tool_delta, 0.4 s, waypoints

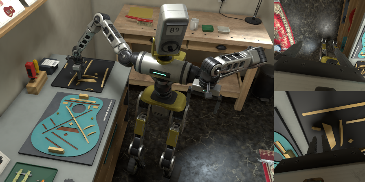R -376 1109 1496, 0 100 0, 17 0 98, 17. L 300 756 822, 0 100 0, -92 0 39, 110. Base. Camera 1181, 2 64 77, 100 -3 0

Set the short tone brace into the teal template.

R467590516500500500500 L500500500
